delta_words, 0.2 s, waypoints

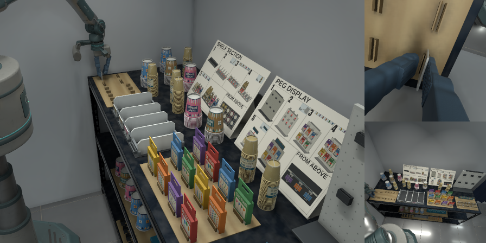R -414 712 1687, 1 100 0, -92 1 -40, 12. Base. Camera 746, 1 51 86, 100 -2 0

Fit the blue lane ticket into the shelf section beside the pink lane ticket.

R right 0 tipaway 0 close 12 B500500500
